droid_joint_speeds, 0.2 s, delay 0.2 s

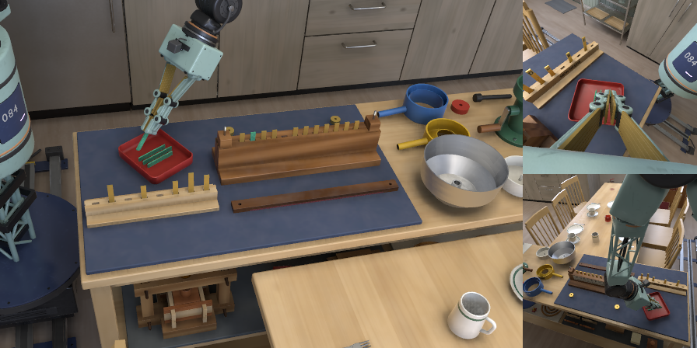R joints -19 45 124 -34 47 -10, 514 27 100, -31 -53 -79, -87 50 0, 1. Torso joints 166. Base. Camera 1019 -1042 1081, -14 70 -69, 96 27 8

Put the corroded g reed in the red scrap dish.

[0.00, 0.00, 0.00, 0.00, 0.00, 0.00, 1.00, 0.000, 0.000, 0.000, 0.00]
